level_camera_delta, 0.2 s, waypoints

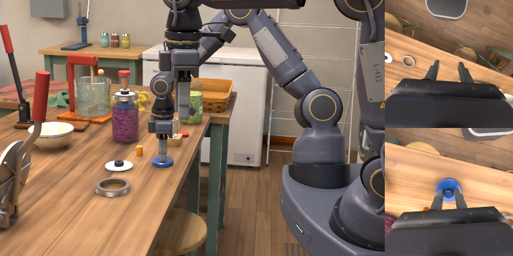R -78 500 1329, 0 100 0, 14 0 -99, 28. L -14 231 875, 0 100 1, 14 0 -99, 47. Base. Camera 530, 1 29 96, 100 -3 0

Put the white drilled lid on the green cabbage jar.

R500500499500500500485 L501500500500500500500
